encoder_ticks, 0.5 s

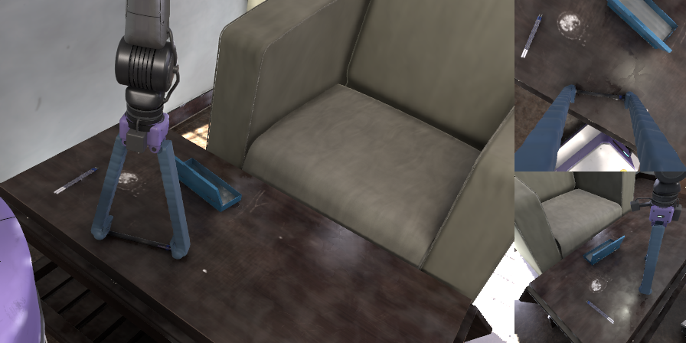R joints -42 76 105 -4 1 5, 474 405 19, -1 -1 -100, 66 -75 0, 146. Torso joints 194. Camera 79 -287 856, 56 55 -62, 77 -61 15
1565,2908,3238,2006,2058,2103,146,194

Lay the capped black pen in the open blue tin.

1563,2901,3241,1956,2063,2155,142,194
